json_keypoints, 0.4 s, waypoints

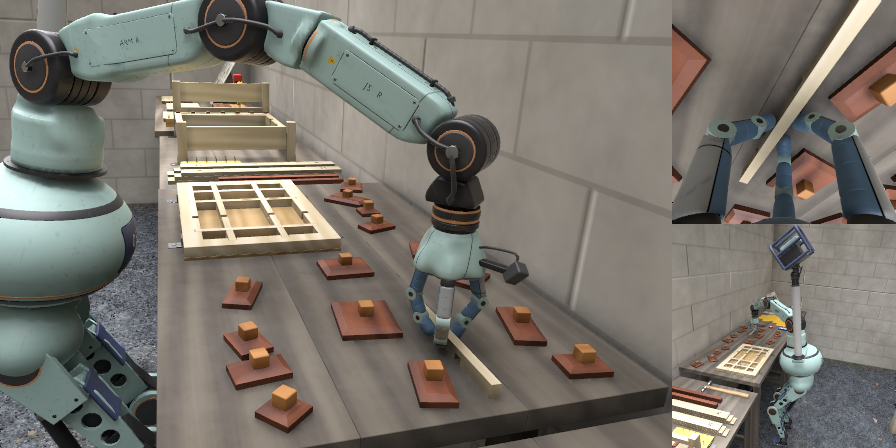R 475 -473 18, 0 0 -100, -100 0 0, 20, tips 0 -19 145, 15 9 145, -15 9 145. Base. Camera 129 -1072 388, 29 90 -32, 96 -29 4
{"arm": {"points": [475.4, -473.0, 137.8, 495.2, -473.1, 17.8, 454.7, -473.1, 17.9], "thumb": [0.0, -19.4, 145.5], "index": [15.0, 9.1, 144.7], "middle": [-15.4, 8.8, 144.9]}, "base": [0.0, 0.0, 0.000]}

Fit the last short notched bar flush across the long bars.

{"arm": {"points": [475.4, -472.2, 138.2, 484.8, -473.2, 18.1, 464.8, -473.0, 18.2], "thumb": [0.0, 2.5, 134.1], "index": [-9.7, -5.9, 128.0], "middle": [9.3, -5.9, 128.0]}}
